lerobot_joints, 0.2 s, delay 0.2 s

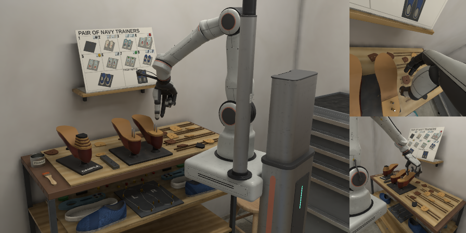R joints -2 -1 126 -49 48 72, 544 -47 184, 0 14 -99, 56 -82 -12, 52, tips 21 30 177, 34 103 178, 9 103 178, -14 57 93, -31 55 85. Torso joints 530. Base. Camera -719 1252 717, 64 -72 -29, -75 -67 0
{"j1.pos": -2.1, "j2.pos": -1.4, "j3.pos": 125.7, "j4.pos": -49.1, "j5.pos": 48.0, "j6.pos": 72.2, "grip.pos": 38, "thumb_x.pos": 21.0, "thumb_y.pos": 29.7, "thumb_z.pos": 176.8, "index_x.pos": 33.7, "index_y.pos": 103.5, "index_z.pos": 177.6, "middle_x.pos": 8.8, "middle_y.pos": 103.5, "middle_z.pos": 177.8, "ring_x.pos": -14.4, "ring_y.pos": 57.2, "ring_z.pos": 93.4, "little_x.pos": -30.6, "little_y.pos": 55.4, "little_z.pos": 84.8, "t1.pos": 529.5, "forward.pos": 0.0, "left.pos": 0.0, "turn_left.pos": 0.0}

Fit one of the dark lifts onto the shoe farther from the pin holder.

{"j1.pos": 6.6, "j2.pos": 8.9, "j3.pos": 121.9, "j4.pos": -50.7, "j5.pos": 30.2, "j6.pos": 66.3, "grip.pos": 39, "thumb_x.pos": 21.2, "thumb_y.pos": 29.1, "thumb_z.pos": 176.8, "index_x.pos": 33.7, "index_y.pos": 103.4, "index_z.pos": 177.3, "middle_x.pos": 8.8, "middle_y.pos": 103.1, "middle_z.pos": 177.5, "ring_x.pos": -14.6, "ring_y.pos": 57.3, "ring_z.pos": 93.4, "little_x.pos": -30.3, "little_y.pos": 55.5, "little_z.pos": 85.2, "t1.pos": 529.5, "forward.pos": 0.0, "left.pos": 0.0, "turn_left.pos": 0.0}
